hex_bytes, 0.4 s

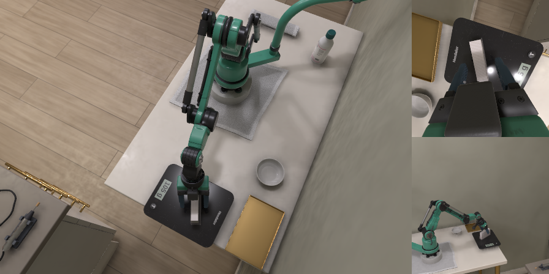R -34 787 138, 0 91 -41, -100 0 1, 52. Camera 864, 0 92 38, 100 0 0

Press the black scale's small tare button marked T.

89AB206CB75F87A90EF38
